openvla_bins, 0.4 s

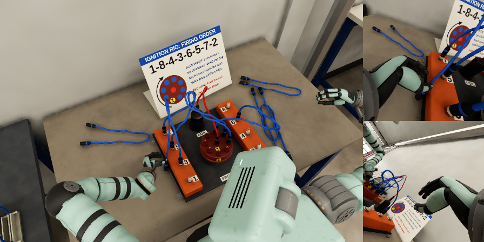R 531 -80 1026, -85 17 50, -51 -51 -70, 22, tips 12 22 104, 20 57 105, 5 57 105. L -79 149 1092, 68 -15 72, 71 37 -60, 22, tips 12 -22 104, 20 -56 105, 6 -57 105. Base. Camera 1052, -3 -56 -83

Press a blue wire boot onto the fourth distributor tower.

128 128 128 128 128 128 70 128 128 128 128 128 128 128 128 128 138 125 139 126 128 127 70 128 128 128 128 128 128 128 128 128 128 128 128
